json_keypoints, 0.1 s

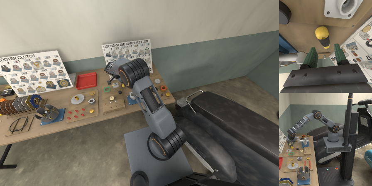R 595 97 55, 15 -45 -88, 95 31 0, 50. Base. Head -17 54. Camera 11 145 650, 57 -17 -80, -29 -96 0
{"arm": {"points": [577.2, 150.7, 161.3, 561.4, 85.9, 55.5, 627.9, 107.6, 55.4]}, "base": [0.0, 0.0, 0.000], "head": [-0.295, 0.935]}

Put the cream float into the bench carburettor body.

{"arm": {"points": [577.1, 149.9, 153.8, 561.9, 85.4, 47.8, 628.3, 107.3, 48.1]}, "base": [0.1, 0.0, 0.000]}
